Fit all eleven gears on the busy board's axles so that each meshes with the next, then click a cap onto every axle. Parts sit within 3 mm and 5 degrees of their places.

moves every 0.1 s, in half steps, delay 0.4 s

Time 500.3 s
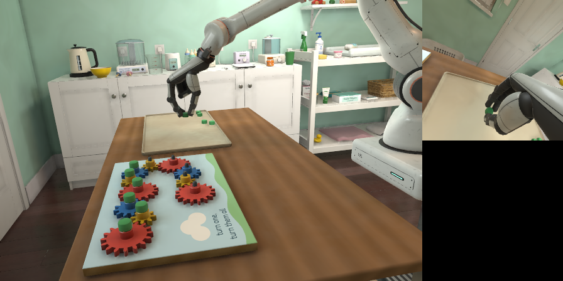C518 R470560522500600501403500526013t521548676i534582678m509582677r486560580l469559572e597464488

R479498397498488500500
R479498397498490500500
R479498397500490502500
R479498395498490502500
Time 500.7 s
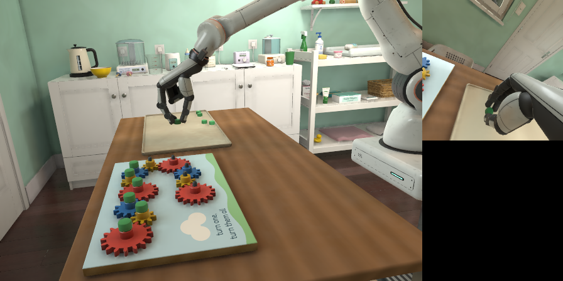C518 R465560499500600501402500518013t521548676i534582678m509582677r486560580l469559572e595464481

R479498397498490500500
R479498399498490500500
R479500399498492502500
R482502411500492502500
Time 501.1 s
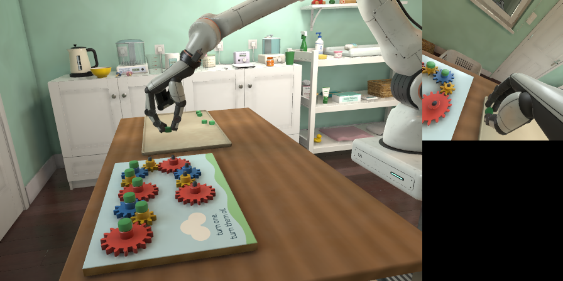C518 R459560476500600501400500510013t521548676i534582678m509582677r486560580l469559572e591466474

R484506427
R490512450498496500500
R495516472
R500512492498498502500
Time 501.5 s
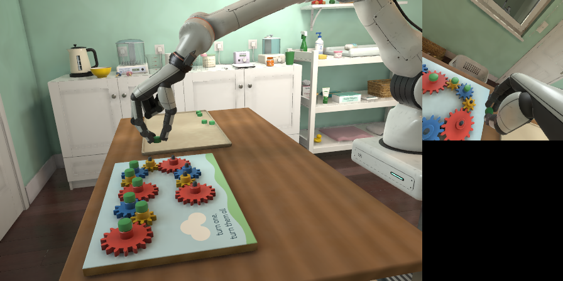C518 R454560454500600500400500503013t521548676i534582678m509582677r486560580l469559572e587470467

R502504498
hold
hold
hold
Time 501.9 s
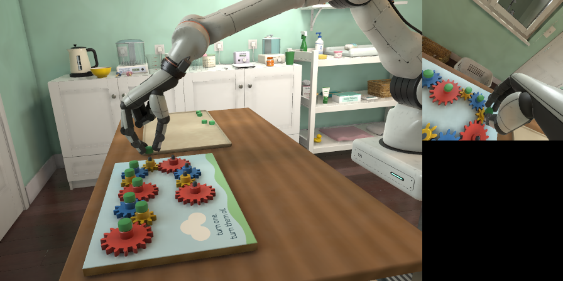C518 R452564445501600501400501501013t521548676i534582678m509582677r486560580l469559572e584473465

hold
R500498502
R500498504t503510497m500496498r500502500
hold
R502498504
hold
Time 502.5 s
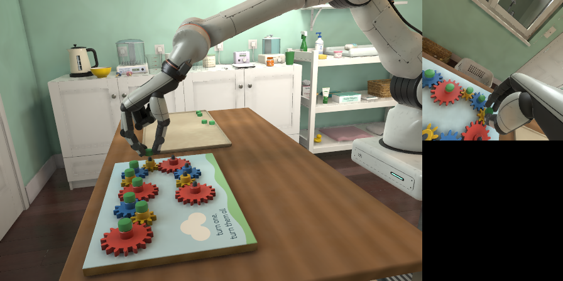C518 R452564444500600500400500500013t521548676i534582678m509582677r486560580l469559572e584473465

hold
R502506502
R502512504
R502516504
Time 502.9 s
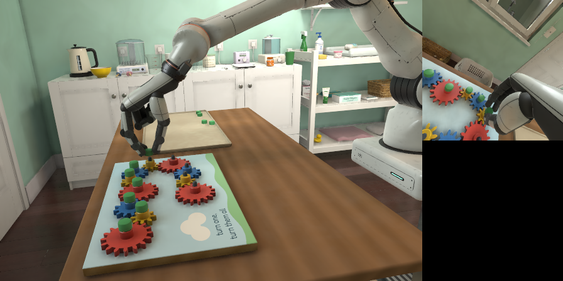C518 R452564445500600500400500500013t523547676i534582678m509582677r486562580l469559572e584473465

R502512502
R502514502
R502514502
R502512502
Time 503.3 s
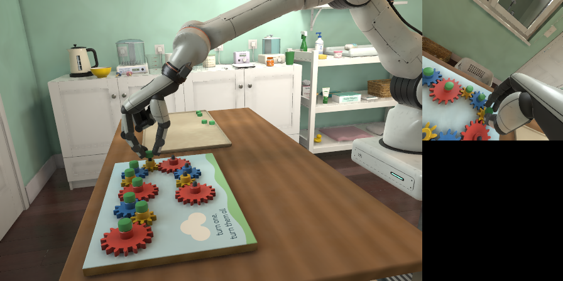C518 R452566445500600500400500500013t523547676i534582678m509582677r486562580l469559572e584473465

R502514500
Rt500511497m500497499
hold
hold
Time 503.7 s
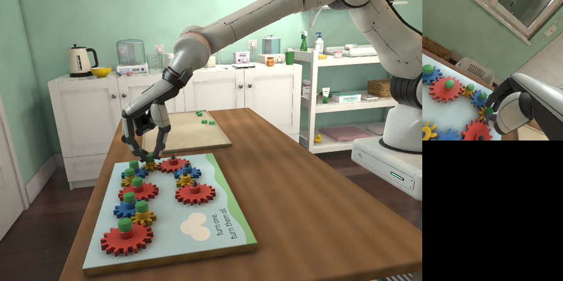C518 R452568446500600500400500500013t523547676i534582678m509582677r486562580l469559572e583474465

Rt502520494i498490497m500494498r499499501l501499501
Rt503532489i496484495m499488495l501499502
R502514500t504537485i496482493m499486493l500500501
R502520500t504537485r500500499l500501500
Rl500501499
R502518502t504537486i496483493r500501499
R502512502r500501499
